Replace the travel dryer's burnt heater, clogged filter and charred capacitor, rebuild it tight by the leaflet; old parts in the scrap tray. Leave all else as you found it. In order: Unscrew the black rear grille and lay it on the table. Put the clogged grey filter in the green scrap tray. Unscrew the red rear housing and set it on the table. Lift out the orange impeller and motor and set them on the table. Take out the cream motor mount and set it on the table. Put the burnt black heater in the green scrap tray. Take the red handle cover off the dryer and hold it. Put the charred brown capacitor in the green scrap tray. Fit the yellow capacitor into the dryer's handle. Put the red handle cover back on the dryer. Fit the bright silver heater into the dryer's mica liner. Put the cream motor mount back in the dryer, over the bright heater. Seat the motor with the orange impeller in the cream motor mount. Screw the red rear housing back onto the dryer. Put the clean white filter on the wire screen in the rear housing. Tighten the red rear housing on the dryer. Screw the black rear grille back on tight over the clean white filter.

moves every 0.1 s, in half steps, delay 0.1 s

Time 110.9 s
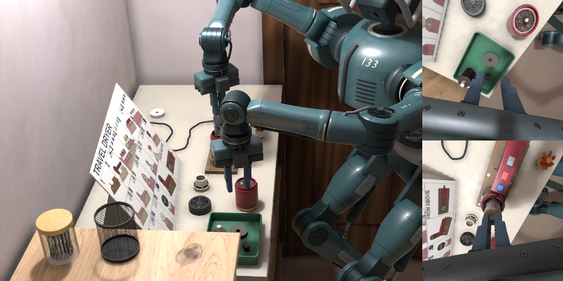C533 R493730642500600500590500545008e512670713 L503738565500600500598500521031e577693548

R500514500
hold
hold
R500520500
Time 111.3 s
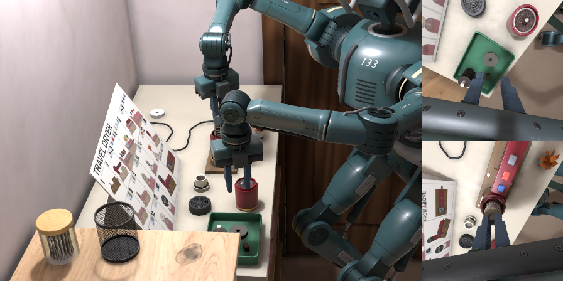C533 R493734641500600500590500545008e512671713 L503738565500600500598500521031e577693548

R500542500
R500556500
R500558500
R501552502
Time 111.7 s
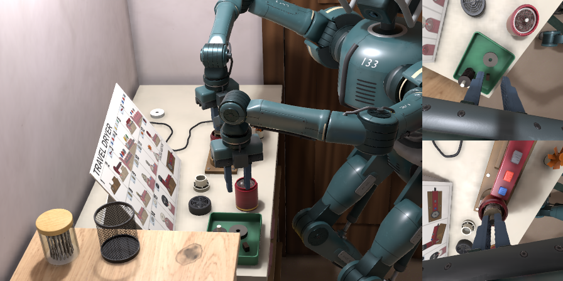C533 R493743641500600500590500544008e510674713 L503738565500600500598500521031e577693548

R501540502e496508495
R500522500
R500508500501500502510
R500506500500500500509
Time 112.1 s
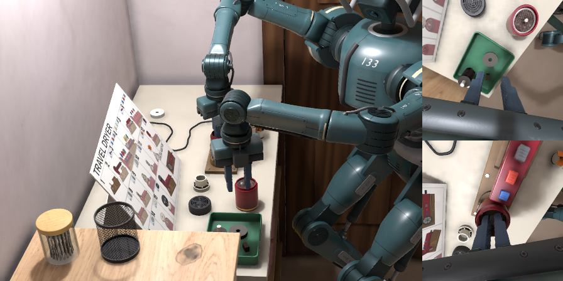C533 R493749642500600500590500544008e509676712 L504738565500600500598500521031e577692548

hold
R500498500
R500494500
R500474500
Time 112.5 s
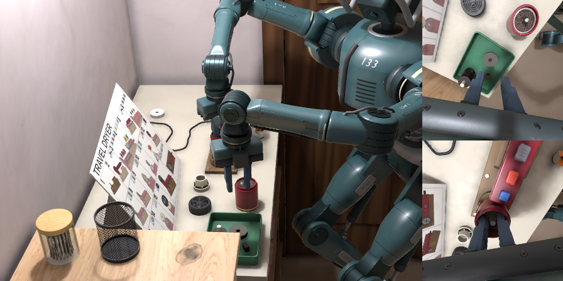C533 R493750642500600500590500544017e509676712 L503738565500600500598500521031e577693548

R500452500
R500442500
R499446498
R499478498
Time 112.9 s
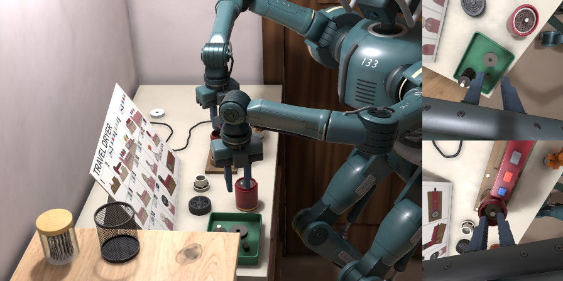C533 R493740642500600500590500544017e510673713 L503738565500600500598500521031e577693548

R500510500
R501518502
hold
R500500500
